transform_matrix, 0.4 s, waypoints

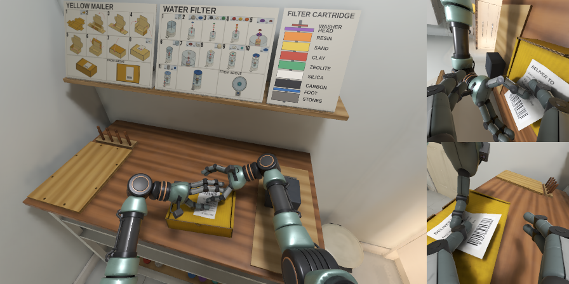R 565 20 967, -2 90 -43, 96 14 25, 91, tips 0 -55 146, 12 52 147, -12 53 147. L 490 3 1002, 9 -92 -38, -4 38 -93, 109, tips 0 64 145, 12 -63 147, -12 -63 147. Base. Head 0 41. Camera 136 0 1563, 75 0 -66, 0 -100 0
right matrix: -0.282 0.959 -0.025 0.565 0.402 0.142 0.904 0.020 0.871 0.245 -0.426 0.967; gripper: 0.091; thumb: 0.000 -0.055 0.146; index: 0.012 0.052 0.147; middle: -0.012 0.053 0.147
left matrix: -0.995 -0.035 0.095 0.490 -0.101 0.375 -0.921 0.003 -0.003 -0.926 -0.377 1.002; gripper: 0.109; thumb: 0.000 0.064 0.145; index: 0.012 -0.063 0.147; middle: -0.012 -0.063 0.147
base: 0.000 0.000 0.000
head: 0.000 0.720

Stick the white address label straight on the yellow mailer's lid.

right matrix: -0.284 0.959 -0.019 0.568 0.406 0.139 0.903 0.021 0.869 0.249 -0.429 0.955; gripper: 0.090; thumb: 0.000 -0.054 0.146; index: 0.012 0.053 0.147
left matrix: -0.995 -0.034 0.092 0.489 -0.099 0.374 -0.922 0.003 -0.003 -0.927 -0.375 0.997; gripper: 0.122; thumb: 0.000 0.076 0.142
